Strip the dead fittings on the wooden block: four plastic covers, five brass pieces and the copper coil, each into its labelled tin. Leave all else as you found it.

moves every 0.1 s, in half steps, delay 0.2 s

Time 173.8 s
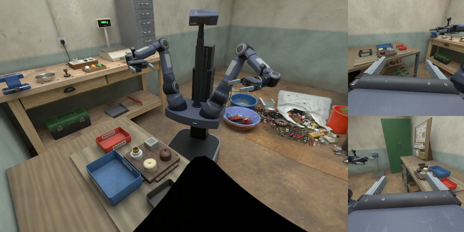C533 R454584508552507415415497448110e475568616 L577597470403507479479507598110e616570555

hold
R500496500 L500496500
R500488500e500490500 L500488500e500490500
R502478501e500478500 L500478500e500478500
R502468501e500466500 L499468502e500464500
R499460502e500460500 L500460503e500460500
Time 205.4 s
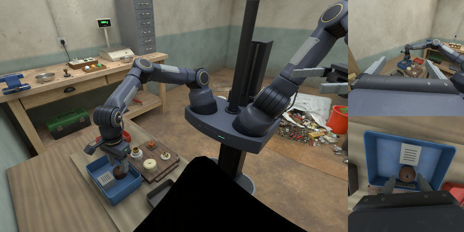C533 R442635368497600495418501557059e461562447 L575543350401507511511507599110e639516419

R545476503474604491500
R546482504480606483500
R549490508488604479500
R550496509496606475500
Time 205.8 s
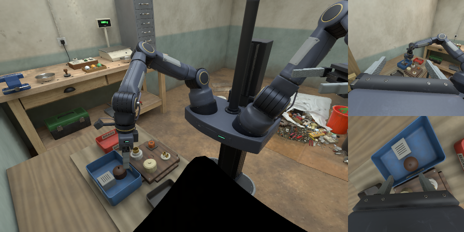C533 R450627368487597480478517596070e464548455 L575543350401507511511507599110e639516419

R555502510505604472500
R555506512513600472500
R557512514516588477500
R551516512517570483500
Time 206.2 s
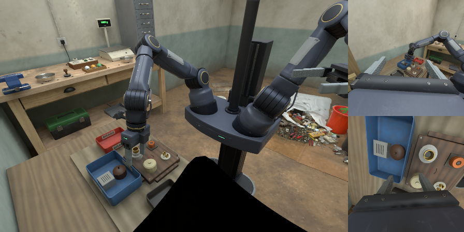C533 R462626370492599488562515577070e471542450 L575543350401507511511507599110e639516419

R533512509511544488500
R515504506503520495500
R505500503501506498500
hold
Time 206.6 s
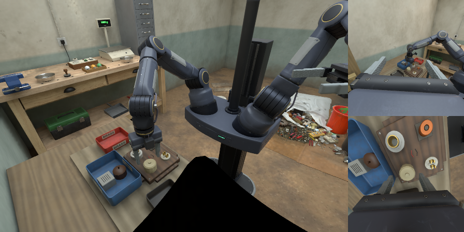C533 R471629372500600499590500544070e474542446 L576543350401507511511507599110e639516419

R500500503
R500500503500500500500
hold
hold
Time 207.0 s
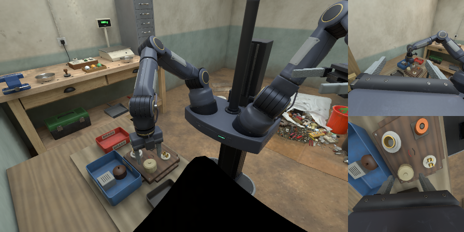C533 R471629372500600500590500543070e474543446 L576543350401507511511507599110e639516419

R500498503
hold
R500502503
R499528502
R500552500
R500554500
R502542501500500500460
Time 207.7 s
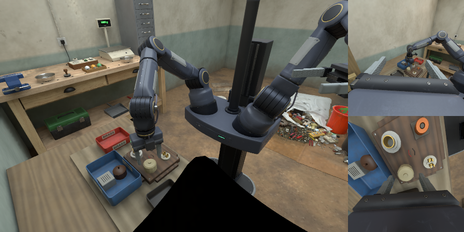C533 R471633372500600500590500543070e473545444 L576543350401507511511507599110e639516419

R500522503500500500460
R500508503499500502460
hold
hold
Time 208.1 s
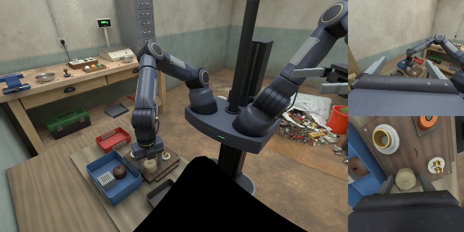C533 R471641372500600500590500543070e472548442 L576543350401507511511507599110e639516419

R499498502500500500460
R500498503500500500490
R500498503500500500490
R500498503500500500490
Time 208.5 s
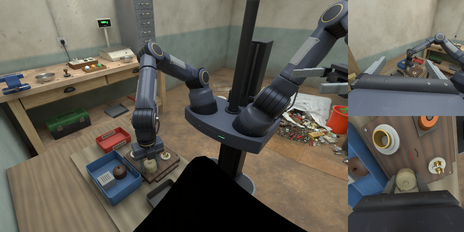C533 R471641372500600500590500543051e472547442 L576543350401507511511507599110e639516419

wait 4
R500498503500454500500
R500498503500406500500
R500498503500384500500
R499498502501384498500
R499498502501388498500
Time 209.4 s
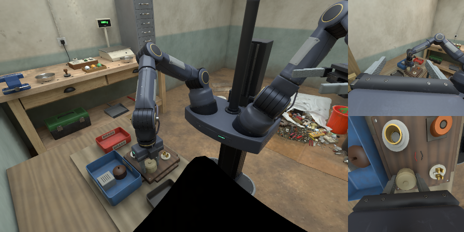C533 R471641372500600500572500569051e471549443 L576543350401507511511507599110e639516419

R500498503500386500500
R500498503500386500500
R500498503500386500500
R500498503500384500500
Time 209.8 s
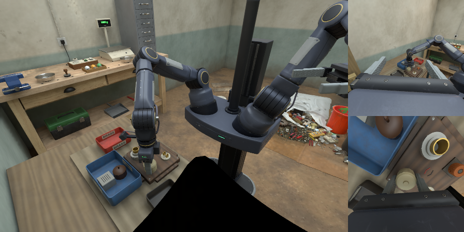C533 R471641372500600500486500599051e466554445 L576543350401507511511507599110e639516419

R500498503500384500500
R500498503500388500500
R502498501500386500500
R502498501500386500500
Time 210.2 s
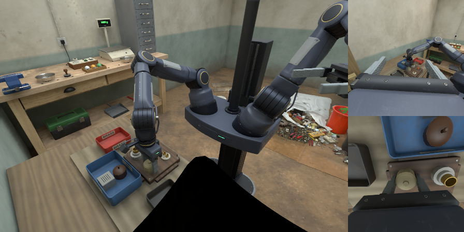C533 R471641372500600500417500556051e462559447 L576543350401507511511507599110e639516419

R502498501500386500500
R502498501500386500500
R502498501500386500500e489526502
R502498501500386500500
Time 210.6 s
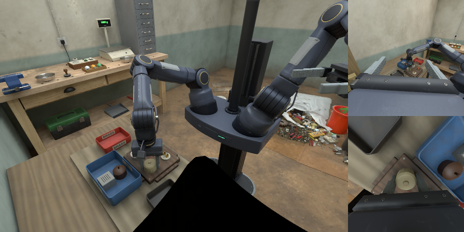C533 R471641372500600500403500476051e460563447 L575543350401507511511507599110e639516419

R502498501500386500500
R502498501500386500500
R502498501500386500500
R502498501500388500500
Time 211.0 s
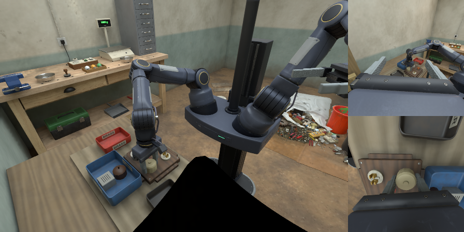C533 R471641372500600500453500412051e458567448 L575543350401507511511507599110e639516419

R502498501500386500500
R500498503500386500500
R500498503500392500510
R500498503500432500500
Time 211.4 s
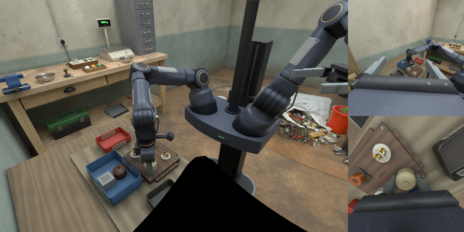C533 R471641372500600500524500403051e458570448 L575543350401507511511507599110e639516419

hold
hold
hold
hold
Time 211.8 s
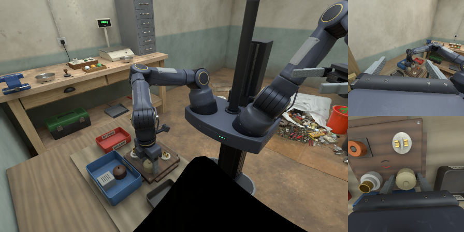C533 R471641372500600500569500427061e457571448 L576543350401507511511507599110e639516419

R502498501500546500500
R502498501500592500500e503492500
R500498503500612500500
R499500502499614502500
R499498502499614502500
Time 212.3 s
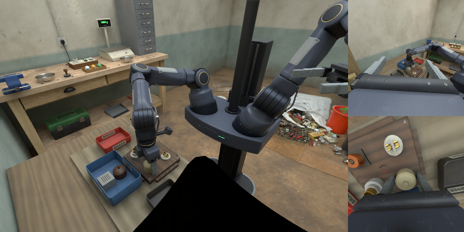C533 R471641372500600501532501405061e458569448 L576543350401507511511507599110e639516419

R500498503498614499500
R500498503498614499500e503490500
R502498501500614500500
R502498501500612500500
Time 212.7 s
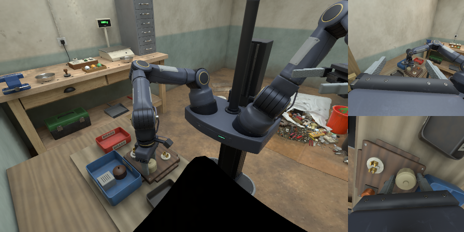C533 R471641372500600500450500413061e459566448 L576543350401507511511507599110e639516419

R500498503500614500500
R500498503500614500500
R500498503500614500500
R499498502499614502500
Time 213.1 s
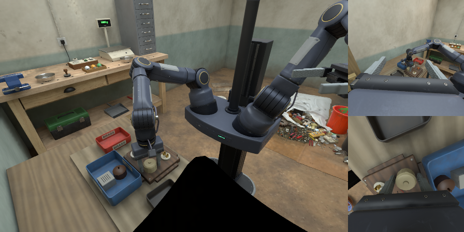C533 R471641372500600500402500478061e461562447 L575543350401507511511507599110e639516419

R500500503500612500500
R502500501500614500500
R500498503500616500500
R502496501500612500500
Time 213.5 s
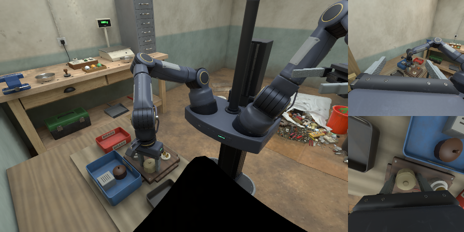C533 R471641372501600500419500558061e463558446 L576543350401507511511507599110e639516419

R500498503500612500500
R499498502500612500500e512486494
R500498503500604500500
R502498501500566500500
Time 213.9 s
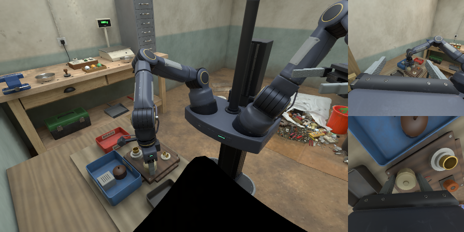C533 R471641372500600500489500599061e466553445 L576543350401507511511507599110e639516419

hold
R499500502500504500500
R498500503500500500460
R499500504500500500460
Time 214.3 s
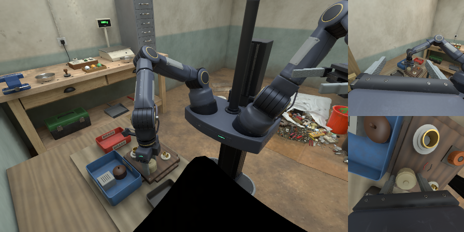C533 R471640372500600500528500596061e467552444 L576543350401507511511507599110e639516419

R500498503500500500460
R500498503500500500460
R500498503500492500490
R500498503500452500490
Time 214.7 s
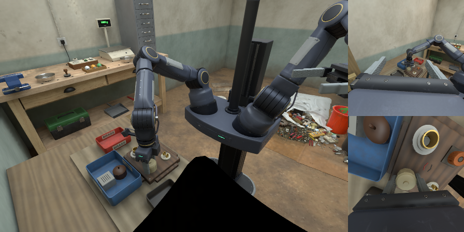C533 R471641372500600500529500596050e467552445 L576543350401507511511507599110e639516419

R500498503500412500490
R500498503500390500500
R500498503500388500500
R500498503500388500500
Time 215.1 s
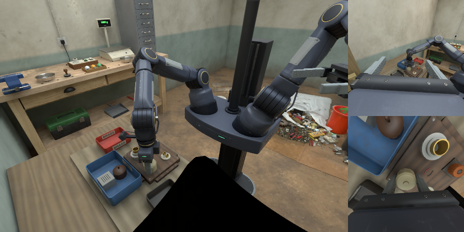C533 R471641372500600500485500599050e465555445 L576543350401507511511507599110e639516419

R500498503500384500500
R500498503500384500500
R500498503500384500500
R500498503500386500500
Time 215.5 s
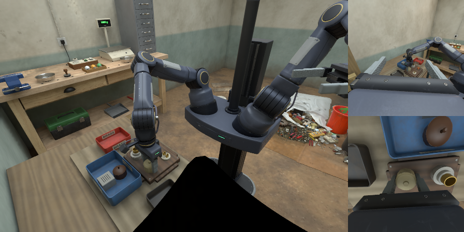C533 R471641372500600500417500556050e462559446 L576543350401507511511507599110e639516419

R500498503500386500500
R500498503500386500500
R500498503500386500500
R500498503500384500500
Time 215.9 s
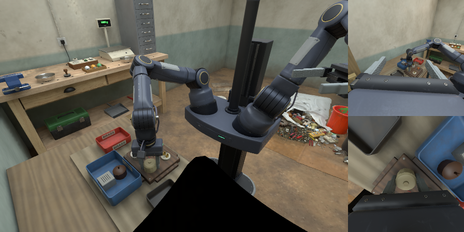C533 R471641372500600500403500476050e460563447 L576543350401507511511507599110e639516419

R500498503500386500500
R500498503500388500500e490524503
R500498503500386500500
R500498503501384498500
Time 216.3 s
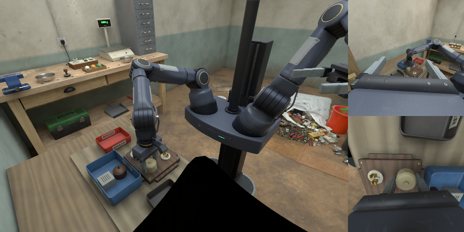C533 R471640372500600500453500412050e458567448 L576543350401507511511507599110e639516419

R500498503500388500500
R500498503500388500500
R500498503501386498500
R500498503500386500500
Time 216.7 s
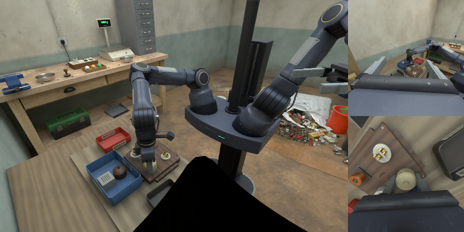C533 R471640372500600500534500406050e457570449 L576543350401507511511507599110e639516419

R500496503500392500500
R500490503500432500500
R502484501500476500500
R502488501
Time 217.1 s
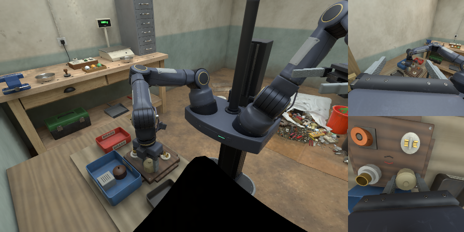C533 R471640372500600500588500452050e456572449 L575543350401507511511507599110e639516419

hold
R499498502
hold
hold
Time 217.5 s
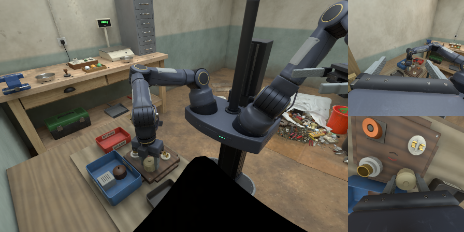C533 R471638372500600500592500461050e457572449 L575543350401507511511507599110e639516419

hold
R495470497499504502500
R489446492496516502500
R477448481484550501500e500480510
R467468471474584501500e494488518
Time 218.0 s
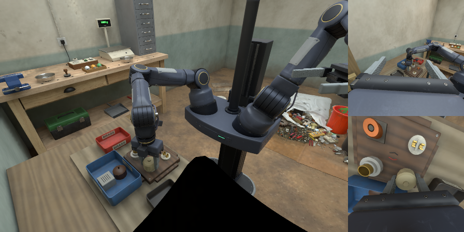C533 R470634371499600499591500459050e457569449 L575543350401507511511507599110e639516419

R460482466471600499500
R465488470472602495500
R465492473475606487500
R469494475478606479500
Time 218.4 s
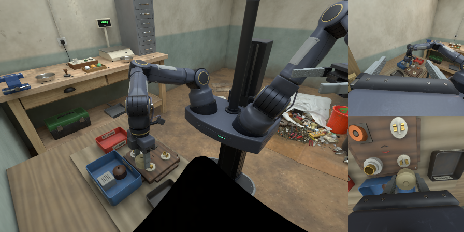C533 R463628365495599484552489415050e456566452 L575543350401507511511507599110e639516419

R470498476485606472500
R472500477494604471500
R471504479502604467500
R471504479509600467500
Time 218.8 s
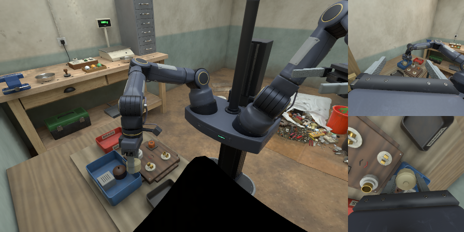C533 R457628359495597476475476406050e457566450 L575543350401507511511507599110e639516419

R467506477512594469500
R469506478515580476500
R481504489510548485500
R494500498503518495500
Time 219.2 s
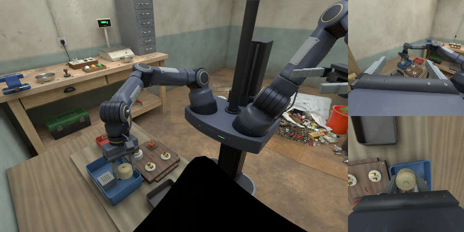C533 R450629354504599485416495446050e464571438 L575543350401507511511507599110e639516419

R499498502
hold
hold
hold
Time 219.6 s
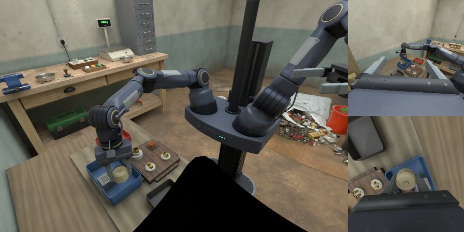C533 R448630352506599488409500459050e465572436 L576543350401507511511507599110e639516419

R500534503500498500500
R499570504
R499576504500498500500
R500550503497498500510
R502528504500500500509
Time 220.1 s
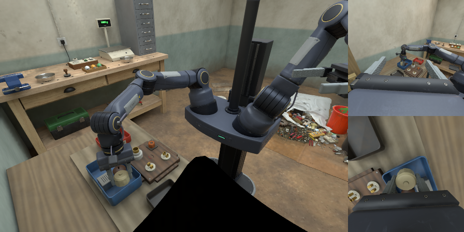C533 R448639353506599488409500458050e464578436 L575543350401507511511507599110e639516419

R500508503500500500500
hold
hold
hold
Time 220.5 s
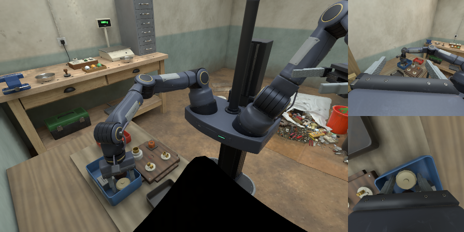C533 R448645353506599488409500458060e463579436 L576543350401507511511507599110e639516419

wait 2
R500462503
R501428508498508499511
R503418517493546500500
R503438527488586499500
